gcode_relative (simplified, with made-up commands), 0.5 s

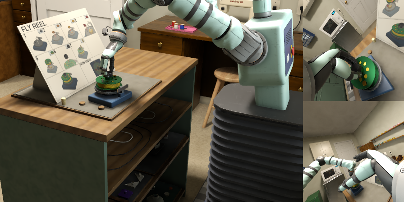R 384 -83 332, -33 93 -14, 85 36 40, 81, tips 13 -10 103, 18 89 104, 3 90 105. L 536 318 116, 0 0 -100, 5 -100 0, 24, tips 13 -21 105, 20 -57 105, 6 -59 105. Camera -154 1488 601, 37 -84 -40, -91 -42 3

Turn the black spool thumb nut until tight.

T1 G91 G1 X-0.4 Y-0.2 Z0.2
T2 G91 G1 X-0.2 Y-0.4 Z-0.3 A-0.3 B0.1 C-58.3 S7.2
T2 M100 (thumb) -0.1 -5.1 -1.3
T2 M100 (index) -0.4 3.0 -1.0
T2 M100 (middle) 0.0 3.9 -1.5
